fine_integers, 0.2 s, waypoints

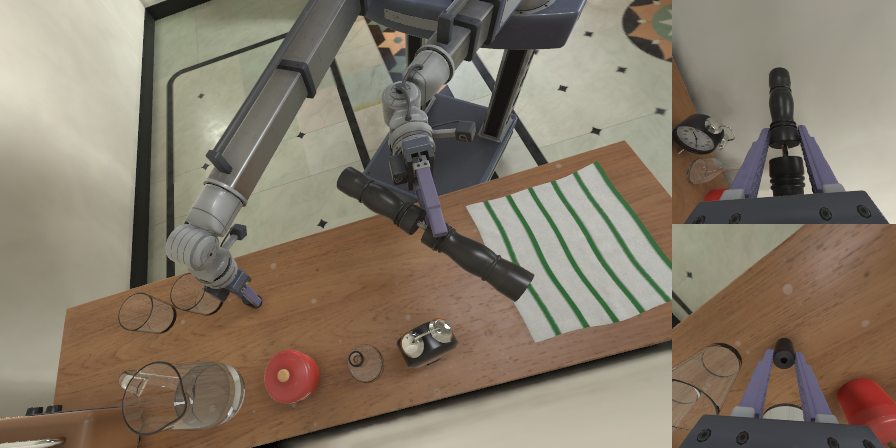R 939 -47 43, 12 1 -99, -13 99 0, 30. L 725 268 279, 78 63 0, 1 -1 100, 40. Camera 909 320 723, -27 -37 -89, -52 83 -20
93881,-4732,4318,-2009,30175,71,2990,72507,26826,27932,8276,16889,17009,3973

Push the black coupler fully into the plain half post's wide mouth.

93555,-4780,4554,-1959,29441,132,0,72477,26821,27968,8267,16885,17008,2997
